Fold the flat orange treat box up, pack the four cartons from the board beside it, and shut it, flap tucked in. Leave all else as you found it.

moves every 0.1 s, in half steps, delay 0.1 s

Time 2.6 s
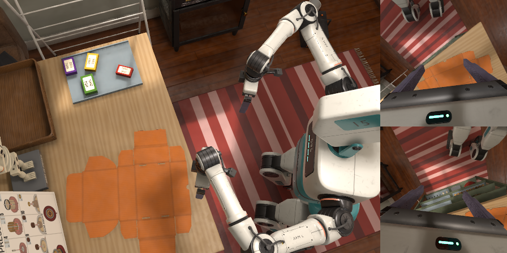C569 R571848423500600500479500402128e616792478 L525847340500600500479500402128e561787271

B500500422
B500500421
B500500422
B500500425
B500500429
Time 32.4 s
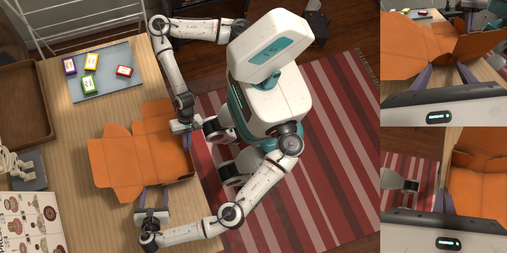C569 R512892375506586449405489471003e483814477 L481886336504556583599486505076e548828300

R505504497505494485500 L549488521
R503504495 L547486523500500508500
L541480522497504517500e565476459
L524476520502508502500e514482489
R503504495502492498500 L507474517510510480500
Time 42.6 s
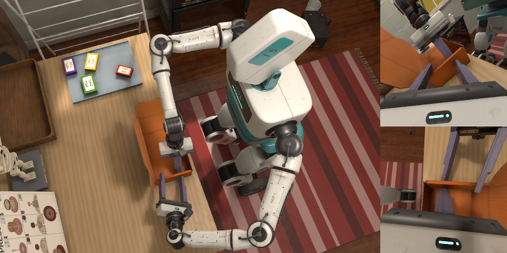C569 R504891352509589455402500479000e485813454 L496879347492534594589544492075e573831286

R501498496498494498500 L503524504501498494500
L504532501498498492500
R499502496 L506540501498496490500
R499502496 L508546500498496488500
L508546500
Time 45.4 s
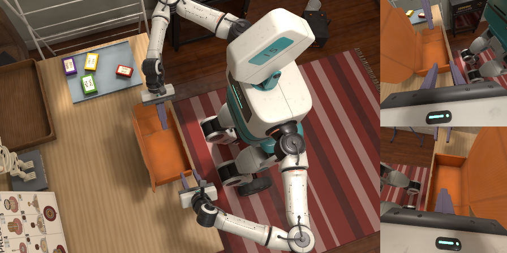C569 R488867396518578440404500471000e493813509 L513865347479571567596503528037e598813279

R437522563483500495500 L492522595470498494500e404468511
R426530549483500495500e519524523 L493520587473500495500e391464524
R423534542482498493500 L496514552483498497500e432478517
R421538536483498495500 Le481494506
R421540524483500495500 L500500500
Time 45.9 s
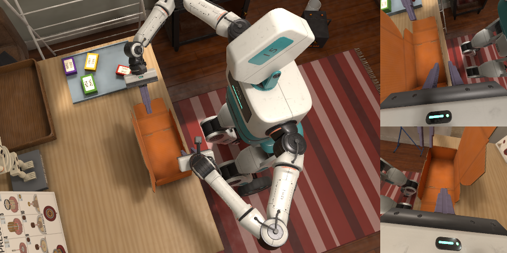C569 R470873413522566428404500471000e501821520 L512870369481587546596505529030e576806283

R422542509485500495500
R429548481487500496500
R443548458489502498500
R469532465
R489512488
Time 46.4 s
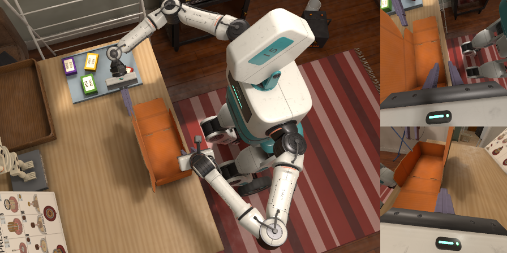C569 R451885412526553419405501470000e494832507 L512870369481586547595505530030e576806283

hold
R498500500
hold
L498506502500500500495
L492536520500498500500
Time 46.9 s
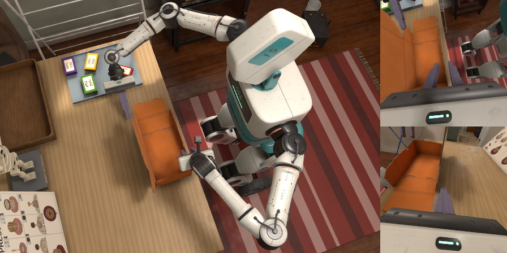C569 R449887410525553419404500471000e493833505 L512870369481586547595505530030e576806283

L483568538500496500490
L480578543500496500500
L483570540500496500486e449520520
L486556531
R500500500498500500500 L489544525
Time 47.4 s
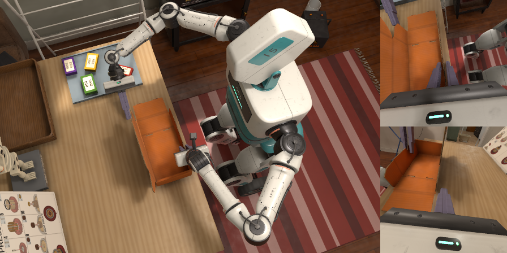C569 R449887410525553419404500471000e493833505 L508885378480586546595504532016e564811287

L494524513
R500500500 L498506502
hold
L500500500500500502484
hold
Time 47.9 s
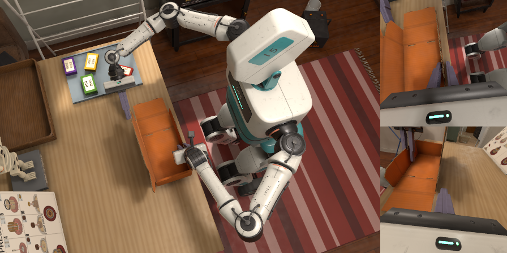C569 R449886410525553419404500471000e494833505 L506891381480586546594505533016e560814290

hold
hold
R498500498 L498500498
R487500496 L487500494
R479500488 L476500492
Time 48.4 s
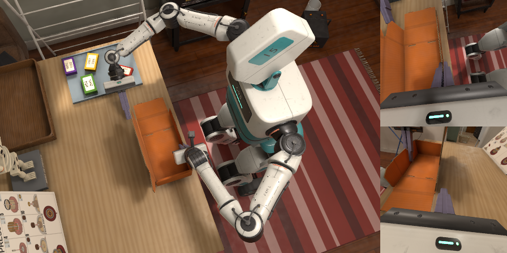C569 R449887410525553419404500471000e493833505 L506891381479586546594505533003e560814289

R497500462500494500500 L483500495
R522500447500492500500 L493500497
R549502468
R567506499502502500500
R573506496502510502500
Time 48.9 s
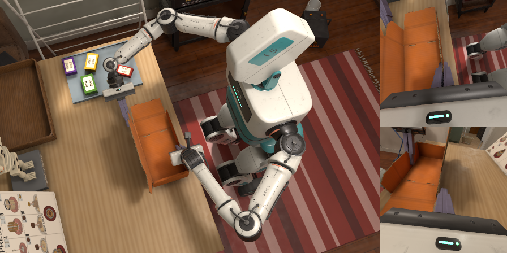C569 R452887402528553420406500467000e492834500 L503891380480586546594505533003e559814290

R574504471502516502500e522482551
R568502454504520499500
R555500448504524499500 L498500500498498500500
R522498437504528501500
R489496433504530501500 L500500500
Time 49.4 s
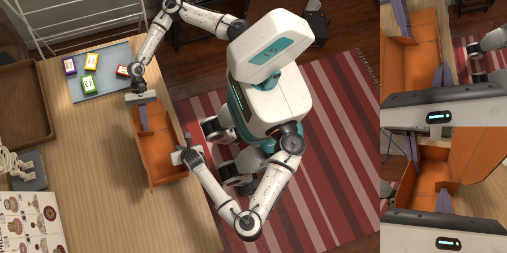C569 R470888394514556418401500484000e496830512 L503891380479586546594505533003e559814290

R483496454502518500500 L500500500500502500500
R494498491
R507500537500486500500
R520496571500472500500
R517482586500468498500
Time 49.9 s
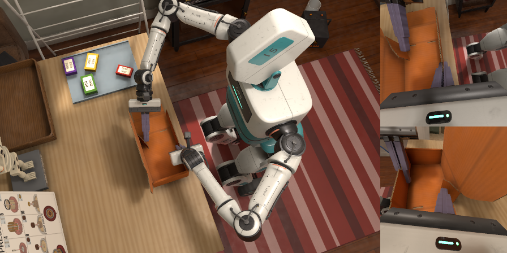C569 R469887388506558419400500493000e494826509 L503891380479586546594505533003e559814290

R511468586500472498500
R513468585498476500500
R523476585500480500500
R540492580500488500500
R555506571500494500500
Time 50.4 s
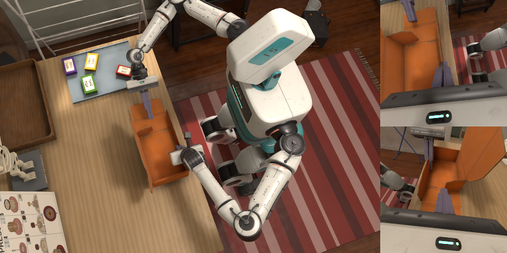C569 R474881411525557422405500469000e503826522 L503891380479586546594505533003e559814290

R563514563
R567516548
R569520509
R561522470e500500500
R513520453
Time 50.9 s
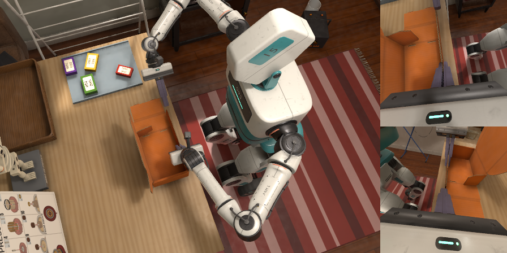C569 R491884424526557422405499467000e516823534 L503891380479586546594505533003e559814290

R464512450
R450506441
R455500427
R468500419
R484500420
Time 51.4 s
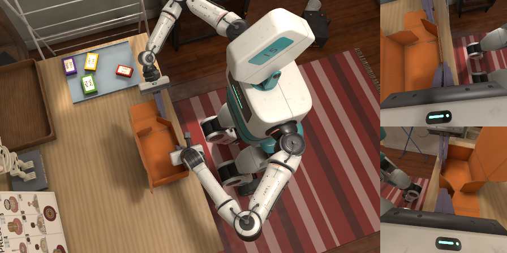C569 R486887409527557423406500467000e504828523 L503891380479586546594505533003e559814290

R522496435e472500463
R552494453e487492484
R542494473e495494495
R511496494e500498502
R469484518e504494507
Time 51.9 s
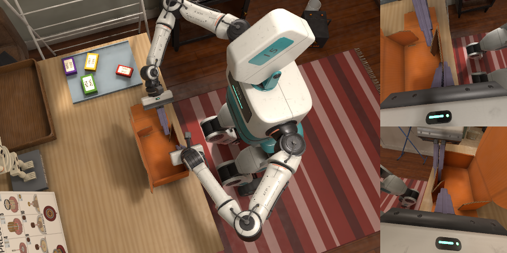C569 R491887393527558423406500467000e497828514 L503891380480586546594505533003e559814290

R437470541e507488513
R430466559
R436470568500500498510
R441476573500500498508
R441480573498500500528
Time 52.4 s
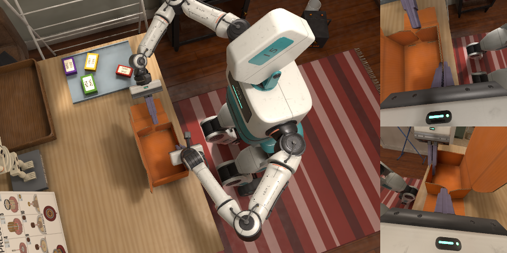C569 R477880405527557423406500467000e500826518 L503891380479586546594505533003e559814290

R437488572496500499500
R434494570495500497540
R432496568493500497540
R432496568494500499540
R434498568494500499540e482500479
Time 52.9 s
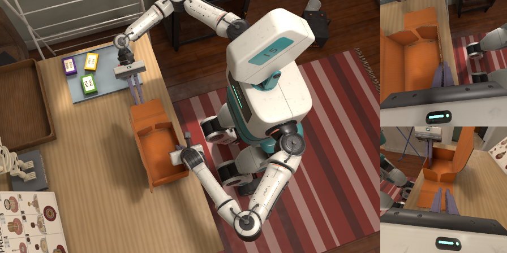C569 R460876425528553420406500467023e502826520 L503891380479586546594505533003e559814290

R437498563496500499531
R461498538498500498500
hold
hold
hold
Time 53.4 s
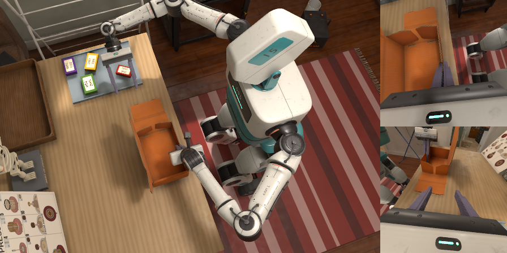C569 R447876438529550418406500467075e498827515 L503891380479586546594505533003e559814290

hold
hold
L502488498511500504500
R501506496 L503474493524500508500
R511532471 L505468493529500511500
R522558445 L503470493527500511500
